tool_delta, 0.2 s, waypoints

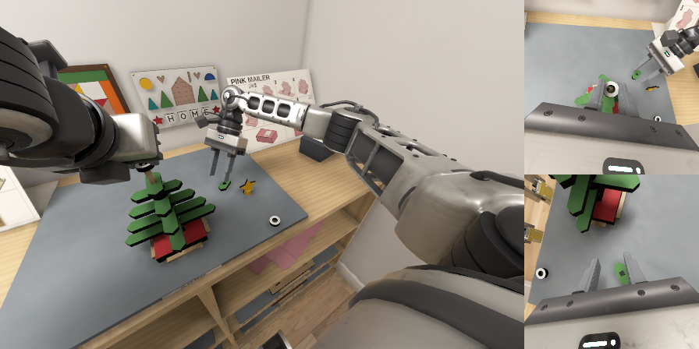R -126 320 391, -27 86 -44, -85 0 53, 42. L -205 170 245, -20 70 68, 96 0 28, 25. Base. Head -31 39. Camera 404, 0 63 77, 100 0 0

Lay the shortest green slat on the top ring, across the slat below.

R465510511513499477500 L500500500500500500475 B500500500 E502500
